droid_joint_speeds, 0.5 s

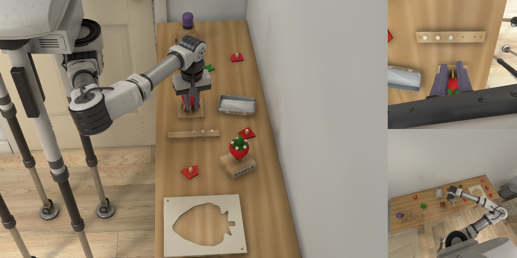R joints 80 104 -79 132 -71 88 -54, 573 -65 107, -1 1 -100, -96 -29 1, 16. Torso joints 606. Base. Camera 603 -1155 1133, -2 69 -72, 100 2 -1

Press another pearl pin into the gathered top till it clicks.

[0.11, -0.10, -0.30, -0.03, -0.28, -0.15, 0.25, 0.86, 0.000, 0.000, 0.000, 0.000]
